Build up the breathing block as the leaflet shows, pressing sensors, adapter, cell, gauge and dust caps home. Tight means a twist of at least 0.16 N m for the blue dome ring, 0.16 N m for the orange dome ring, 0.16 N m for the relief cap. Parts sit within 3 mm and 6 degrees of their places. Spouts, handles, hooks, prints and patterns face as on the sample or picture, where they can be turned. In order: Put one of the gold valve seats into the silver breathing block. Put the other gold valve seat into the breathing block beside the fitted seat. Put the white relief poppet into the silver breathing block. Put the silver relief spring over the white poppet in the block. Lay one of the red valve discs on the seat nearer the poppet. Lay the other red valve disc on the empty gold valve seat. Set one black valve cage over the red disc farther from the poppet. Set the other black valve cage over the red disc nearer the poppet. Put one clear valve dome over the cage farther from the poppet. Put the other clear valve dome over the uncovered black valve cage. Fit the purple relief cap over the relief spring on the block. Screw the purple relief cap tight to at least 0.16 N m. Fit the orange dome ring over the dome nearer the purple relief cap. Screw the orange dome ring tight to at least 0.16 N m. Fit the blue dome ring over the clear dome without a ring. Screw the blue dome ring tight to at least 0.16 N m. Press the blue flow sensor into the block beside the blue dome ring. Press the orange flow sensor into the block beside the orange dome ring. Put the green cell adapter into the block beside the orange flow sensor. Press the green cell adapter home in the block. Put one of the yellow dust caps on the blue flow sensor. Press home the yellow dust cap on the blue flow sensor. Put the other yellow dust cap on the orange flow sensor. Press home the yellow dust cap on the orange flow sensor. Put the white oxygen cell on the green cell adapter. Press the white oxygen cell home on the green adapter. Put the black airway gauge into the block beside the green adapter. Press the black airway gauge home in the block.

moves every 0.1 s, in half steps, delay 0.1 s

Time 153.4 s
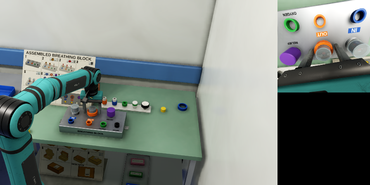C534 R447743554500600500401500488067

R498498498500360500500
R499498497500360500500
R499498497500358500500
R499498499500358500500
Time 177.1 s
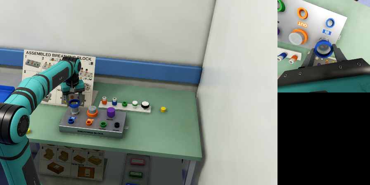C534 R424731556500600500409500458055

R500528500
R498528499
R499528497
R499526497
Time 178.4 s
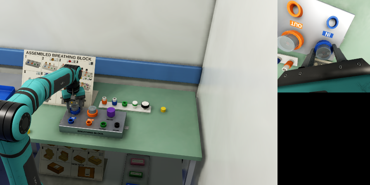C534 R424742556500600500409500458055

R501502498500596500500
R501502498500618500500
R500502498500630500500
R500502498500636500500
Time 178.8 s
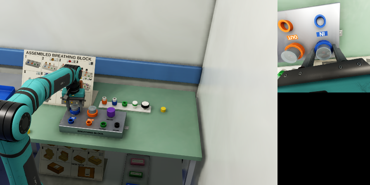C534 R424742556500600500400500507055

R500502498500638500500
R501502497500638500500
R501502497500638500500
R500502497500638500500
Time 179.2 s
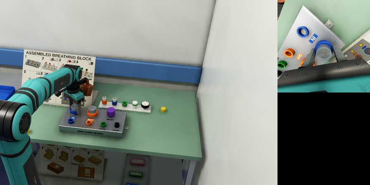C534 R424742556500600500432500573055

R500502497500638500500
R499502497500638500500
R499502496500638500500
R500502496500638500500
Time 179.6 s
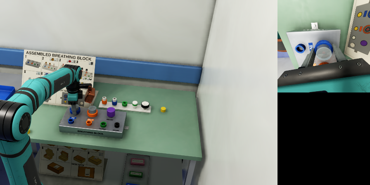C534 R424742556500600500500500600055

R500502496500638500500
R499502496500638500500
R498502496500638500500
R498502497500636500500
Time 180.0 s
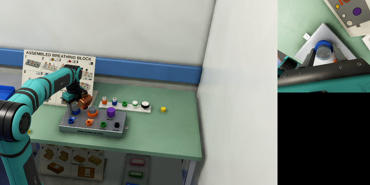C534 R424742556500600500569500573055

R500502497500620500500
R499502497500598500500
R499502497500564500500
hold
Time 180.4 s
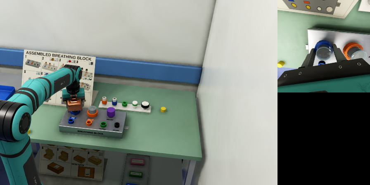C534 R424742556500600500598500518055

hold
hold
hold
hold
R500500498500500500512
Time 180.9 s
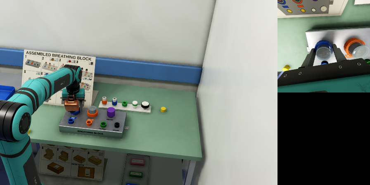C534 R424742556500600500600500509055

hold
hold
R498498496
R498498498500484500500
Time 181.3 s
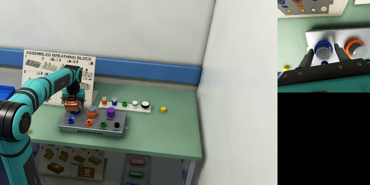C534 R424743556500600500600500509067

R498498498500454500500
R500498500500420500500
R500498500500390500500
R501498498500370500500
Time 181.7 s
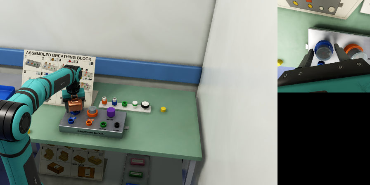C534 R424743556500600500594500534067

R499498497500360500500
R500498497502358501500
R499498499503358500500
R499498498502356499500
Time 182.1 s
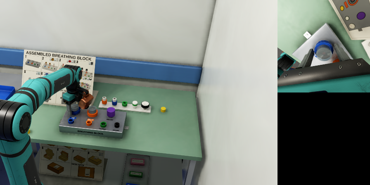C534 R424743556500600500545501590067

R499498498502356499500
R500498498500356500500
R500498498500356500500
R500498498500356500500
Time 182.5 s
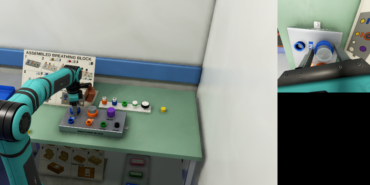C534 R424743556500600500467500595067

R499498497500356500500
R500498497500358500500
R499498499500358500500
R499498498501358502500
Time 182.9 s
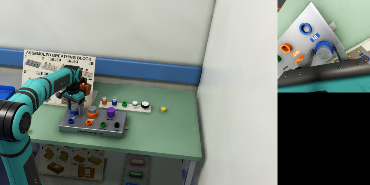C534 R424743556500600499410500543067

R499496498501356502500
R500496498500356500500
R500496498500356500500
R500498498500356500500
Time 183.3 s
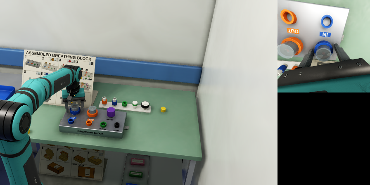C534 R424743556500600500406500466067

R501498498500356500500
R501498498502356501500
R499498499500358500500
R499498498500358500500
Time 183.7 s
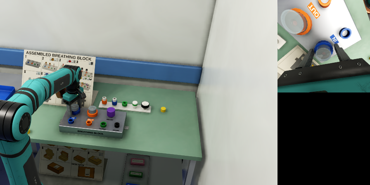C534 R424743556500600500458500409067

R499498498500358500500
R500498498500366500500
R500498498500386500500
R500498498498416500500
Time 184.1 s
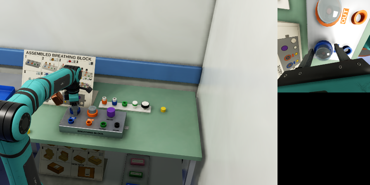C534 R424743556500600501533500406067

hold
R498498499500478500500
R498498499
hold
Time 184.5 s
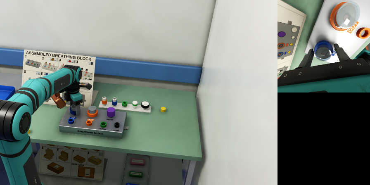C534 R424743556500600500558500419067

hold
R500498497500500500483
R500498497500506500500
R500498497500532500500
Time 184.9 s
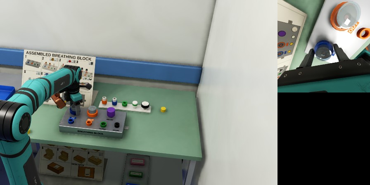C534 R424743556500600500559500419055

R500498497500564500500
R499498497500598500500
R499498497500622500493
R501498498500636500504
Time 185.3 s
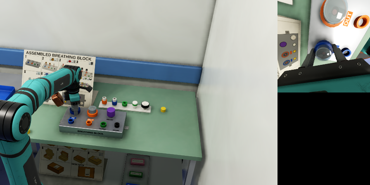C534 R424743556500600500527500404055

R500498498500642500500
R500498498500644500500
R500496498500644500500
R501496497500644500500
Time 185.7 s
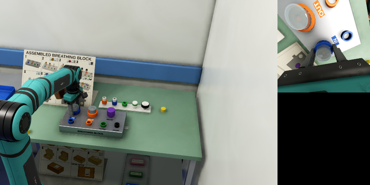C534 R424743556500600500452500412055

R501496497500644500500
R500496497500644500500
R499496497500644500500
R500496496500644500500
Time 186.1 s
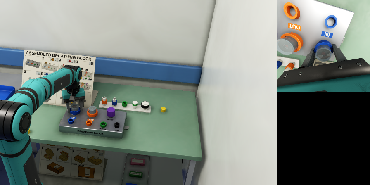C534 R424743556500600500404500473055

R499496496500644500500
R500496496500642500500
R499496496500642500500
R498496496500644500500
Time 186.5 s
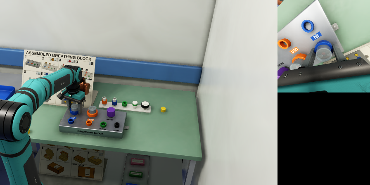C534 R424743556500600500413500549055

R498496497500644500500
R498494496500644500500
R498494496500644500500
R499494497500644500500
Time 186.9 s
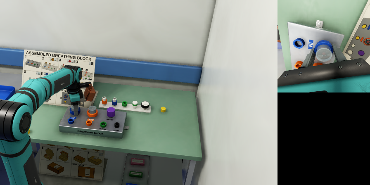C534 R424743556500600500474500597055

R498494498500644500500
R498494498500644500500
R498494499500644500500
R499494498500644500500
